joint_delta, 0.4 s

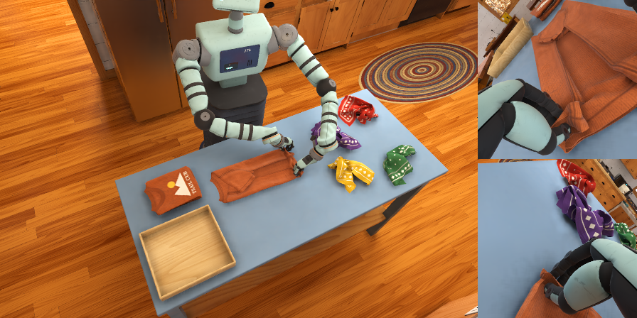R joints 70 16 -74 73 102 -54 -19, 435 127 854, -1 4 -100, -6 100 4, 3, tips 14 36 101, 17 51 104, 3 53 104. L joints 58 38 -52 61 117 -69 -41, 572 146 853, 1 -4 -100, -23 97 -4, 2, tips 14 -36 101, 18 -51 104, 4 -52 104. Torso joints 280. Base. Camera 1223 -401 2098, -53 20 -82, 31 95 3

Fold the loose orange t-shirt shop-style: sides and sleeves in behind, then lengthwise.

R495508500504501498496497t502517493i500485495m500492498 L504488499485497501497498t501485493i499515495m500508498 B500500500
